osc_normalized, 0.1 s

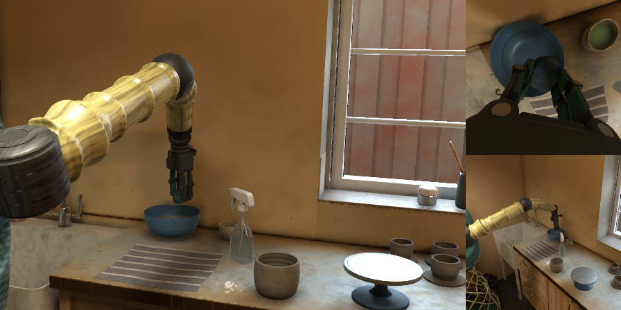R 1024 -116 164, 15 2 -99, -51 -85 -10, 43. Camera -658 -793 609, 95 28 -17, 29 -96 2

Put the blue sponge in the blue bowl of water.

[0.012, 0.078, -0.042, 0.000, 0.000, 0.000, 0.25]
